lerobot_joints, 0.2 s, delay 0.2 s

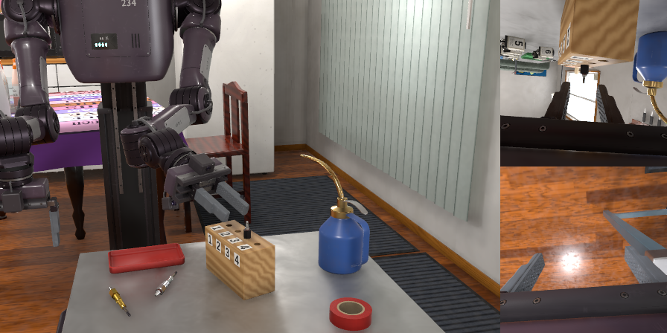R joints 23 -4 5 77 -29 -102 26, 560 -194 24, 0 0 -100, 0 100 0, 110. L joints 36 -9 -27 51 58 -28 8, 741 185 122, 77 51 -37, -55 83 0, 36. Torso joints 695. Camera 1590 43 437, -94 19 -27, 20 98 -1
{"right_j1.pos": 23.3, "right_j2.pos": -3.9, "right_j3.pos": 5.2, "right_j4.pos": 77.4, "right_j5.pos": -29.5, "right_j6.pos": -101.7, "right_j7.pos": 25.7, "right_grip.pos": 100, "left_j1.pos": 35.9, "left_j2.pos": -9.3, "left_j3.pos": -27.2, "left_j4.pos": 51.3, "left_j5.pos": 57.6, "left_j6.pos": -27.6, "left_j7.pos": 7.6, "left_grip.pos": 32, "t1.pos": 695.5}

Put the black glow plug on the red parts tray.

{"right_j1.pos": 23.3, "right_j2.pos": -3.9, "right_j3.pos": 5.2, "right_j4.pos": 77.4, "right_j5.pos": -29.5, "right_j6.pos": -101.6, "right_j7.pos": 25.8, "right_grip.pos": 100, "left_j1.pos": 39.5, "left_j2.pos": -9.9, "left_j3.pos": -25.1, "left_j4.pos": 42.1, "left_j5.pos": 53.5, "left_j6.pos": -24.1, "left_j7.pos": 12.8, "left_grip.pos": 32, "t1.pos": 695.5}
